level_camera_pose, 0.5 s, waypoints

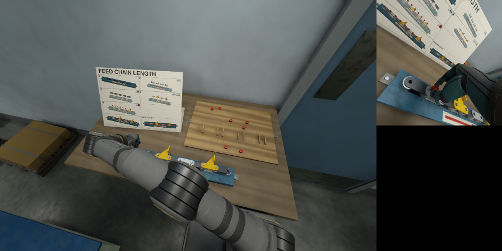R -230 569 346, 0 100 0, 48 0 88, 4, tips 13 27 104, 13 50 106, 5 38 53. Base. Head 13 50. Camera 1503, 0 77 64, 100 0 0
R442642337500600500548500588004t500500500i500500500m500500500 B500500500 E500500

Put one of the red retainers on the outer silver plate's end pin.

R442642336499600500547500588000t502508498i501492498
